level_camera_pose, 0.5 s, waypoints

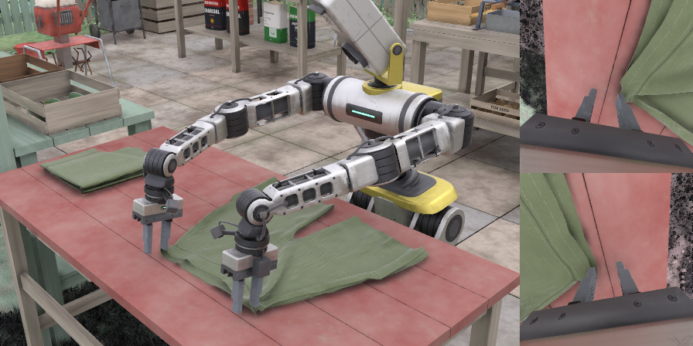R -272 773 1341, -13 98 -12, -73 -18 -66, 36. L -52 770 1093, -12 98 -13, 73 17 66, 36. Base. Camera 1609, -1 40 92, 100 3 0
R432693585487598488427482434036 L487693523488598487573517566036 B500500500

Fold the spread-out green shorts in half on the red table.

R433680587486598486422480441036 L489680525485598486568520570036
